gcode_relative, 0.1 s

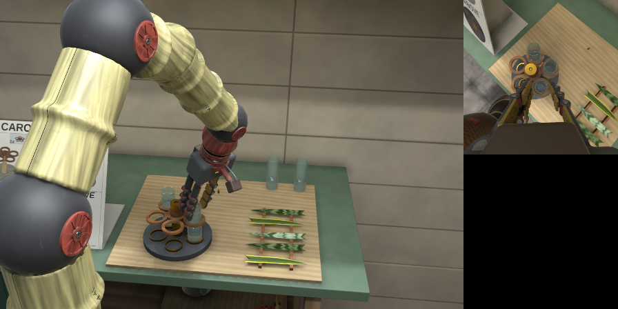R 491 -275 989, 35 16 -92, 40 -92 -1, 40. Camera -454 -66 1665, 83 -26 -49, -29 -96 1

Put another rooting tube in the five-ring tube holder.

G91 G1 X0.1 Y-0.1 Z8.9 A0.0 B0.0 C0.0 S48.4
